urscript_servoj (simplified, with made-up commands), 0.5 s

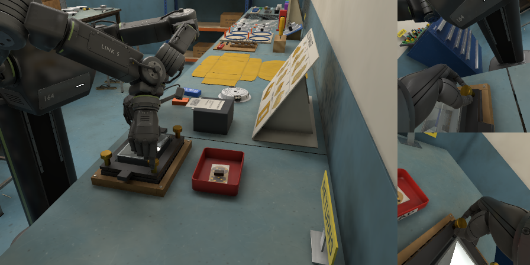R joints 125 12 -133 97 94 -80 133, 540 -122 75, 0 0 -100, 50 -86 0, 11, tips 13 23 104, 12 56 106, 5 38 53, -9 36 47, -18 35 43. L joints 102 32 -103 106 134 -66 -71, 382 17 75, 0 0 -100, 69 72 0, 11, tips 12 -24 104, 13 -56 105, 6 -38 53, -8 -36 47, -18 -35 43. Torso joints 560. Base. Camera 929 -600 473, -43 77 -47, 87 49 -1
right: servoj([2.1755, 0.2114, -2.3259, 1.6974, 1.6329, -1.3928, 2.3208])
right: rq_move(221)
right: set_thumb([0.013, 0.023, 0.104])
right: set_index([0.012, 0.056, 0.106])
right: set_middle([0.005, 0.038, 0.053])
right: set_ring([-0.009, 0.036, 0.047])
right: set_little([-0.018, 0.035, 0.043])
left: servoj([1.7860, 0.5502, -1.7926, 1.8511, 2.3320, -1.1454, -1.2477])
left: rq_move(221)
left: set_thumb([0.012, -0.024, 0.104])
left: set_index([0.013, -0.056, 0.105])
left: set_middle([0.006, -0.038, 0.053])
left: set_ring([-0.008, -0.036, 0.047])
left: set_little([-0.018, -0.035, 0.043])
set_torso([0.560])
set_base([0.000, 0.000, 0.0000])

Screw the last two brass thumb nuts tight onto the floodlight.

right: servoj([2.2234, 0.3270, -2.3409, 1.8640, 1.4243, -1.1887, 2.0692])
right: rq_move(208)
right: set_thumb([0.013, 0.020, 0.104])
right: set_index([0.012, 0.059, 0.106])
right: set_ring([-0.009, 0.035, 0.048])
left: servoj([1.8823, 0.6467, -1.8896, 2.0182, 2.2016, -0.8501, -0.8078])
left: rq_move(208)
left: set_thumb([0.013, -0.021, 0.104])
left: set_index([0.013, -0.060, 0.105])
left: set_ring([-0.009, -0.035, 0.047])
set_base([0.000, 0.000, -0.0001])
